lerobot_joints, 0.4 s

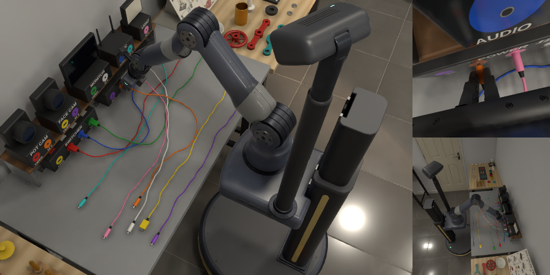R joints 7 54 79 11 19 -17, 669 -56 39, 48 1 -87, 1 -100 -1, 11. Torso joints 488. Base. Camera -123 783 1320, 26 -50 -83, -88 -47 0
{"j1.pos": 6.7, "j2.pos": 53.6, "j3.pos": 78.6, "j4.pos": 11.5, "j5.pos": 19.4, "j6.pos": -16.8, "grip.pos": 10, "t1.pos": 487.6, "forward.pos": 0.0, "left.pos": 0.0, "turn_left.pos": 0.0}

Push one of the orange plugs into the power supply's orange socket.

{"j1.pos": 6.4, "j2.pos": 54.7, "j3.pos": 76.0, "j4.pos": 10.5, "j5.pos": 19.8, "j6.pos": -15.6, "grip.pos": 0, "t1.pos": 487.6, "forward.pos": -0.2, "left.pos": 0.0, "turn_left.pos": 0.0}
